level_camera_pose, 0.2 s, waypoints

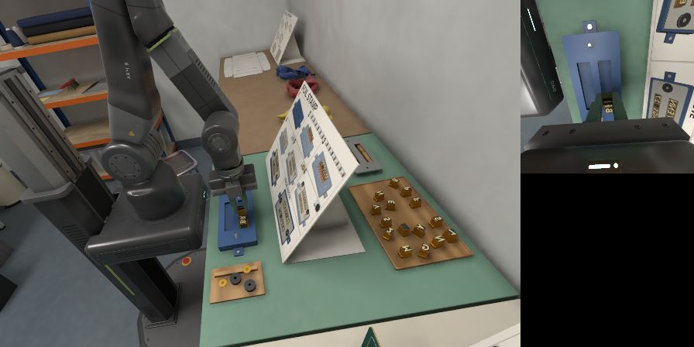R -121 485 471, 0 100 0, 99 0 10, 17. Base. Camera 541, -9 62 78, 99 14 0
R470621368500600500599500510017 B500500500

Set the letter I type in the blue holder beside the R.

R470624368500600500599500510000
